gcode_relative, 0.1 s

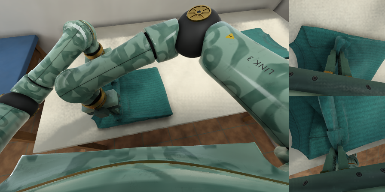R 309 106 879, 2 -22 -97, 14 -96 22, 8. L 502 132 880, 4 -23 -97, 13 -96 23, 8. Base. Camera 147 -3 1310, 46 -2 -89, -5 -100 0

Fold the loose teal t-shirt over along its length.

T1 G91 G1 X-0.9 Y4.9 Z-6.9 A0.0 B-0.2 C0.0 S5.4
T2 G91 G1 X-0.6 Y4.7 Z-6.8 A0.0 B0.0 C0.0 S5.3
